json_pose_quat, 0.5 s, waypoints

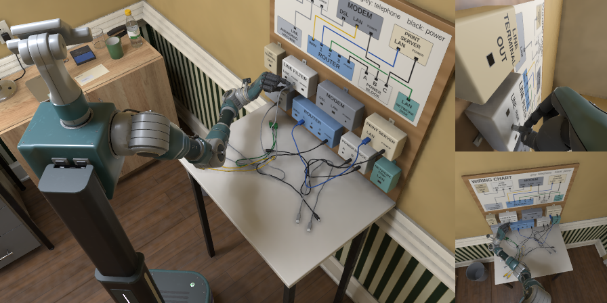R 519 -525 258, -21 -98 -4, 0 -4 100, 0, tips 14 35 125, 16 55 126, 7 45 63, -10 43 56, -22 42 51. Base. Camera -626 -485 1248, 64 11 -76, 8 -99 -8
{"arm": {"position": [0.519, -0.525, 0.258], "rotation": [0.690, 0.716, -0.073, -0.074], "gripper": 0.000, "thumb": [0.014, 0.035, 0.125], "index": [0.016, 0.055, 0.126], "middle": [0.007, 0.045, 0.063], "ring": [-0.010, 0.043, 0.056], "little": [-0.022, 0.042, 0.051]}, "base": [0.000, 0.000, 0.000]}

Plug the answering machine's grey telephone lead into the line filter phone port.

{"arm": {"thumb": [0.015, 0.048, 0.121], "index": [0.018, 0.042, 0.121], "little": [-0.021, 0.041, 0.051]}}
